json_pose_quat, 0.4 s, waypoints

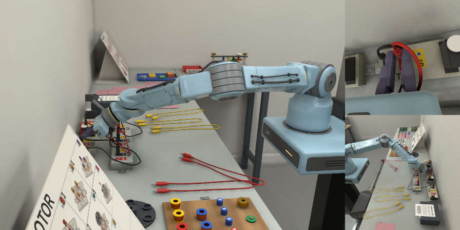R 841 -2 61, 83 0 -55, 0 -100 0, 11. Base. Camera 711 1104 511, -14 -93 -33, -99 14 2
{"arm": {"position": [0.841, -0.002, 0.061], "rotation": [0.001, -0.881, 0.001, -0.473], "gripper": 0.011}, "base": [0.000, 0.000, 0.000]}

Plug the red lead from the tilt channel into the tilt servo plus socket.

{"arm": {"position": [0.842, -0.001, 0.036], "rotation": [0.001, -0.882, 0.000, -0.472], "gripper": 0.000}}
